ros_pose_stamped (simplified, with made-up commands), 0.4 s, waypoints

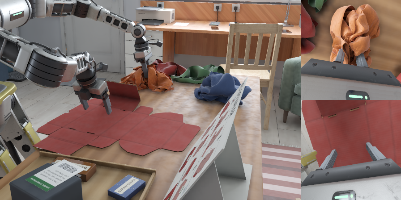R 360 7 53, 15 34 -93, 91 -41 0, 90. L 534 437 59, 20 -5 -98, -26 -97 0, 30. Base. Camera 579 -1168 534, -2 93 -35, 100 2 1
right_pose: {position: {x: 0.3603, y: 0.0074, z: 0.0533}, orientation: {x: -0.826, y: -0.531, z: -0.160, w: 0.102}}
right_gripper: {position: 0.0899}
left_pose: {position: {x: 0.5337, y: 0.4371, z: 0.0593}, orientation: {x: 0.986, y: -0.131, z: 0.106, w: 0.013}}
left_gripper: {position: 0.0303}
base: {forward: 0.0000, left: 0.0000, turn_left: 0.000}

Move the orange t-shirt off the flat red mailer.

right_pose: {position: {x: 0.3603, y: 0.0074, z: 0.0530}, orientation: {x: -0.826, y: -0.532, z: -0.160, w: 0.102}}
left_pose: {position: {x: 0.5336, y: 0.4371, z: 0.0554}, orientation: {x: 0.986, y: -0.130, z: 0.106, w: 0.013}}
left_gripper: {position: 0.0600}
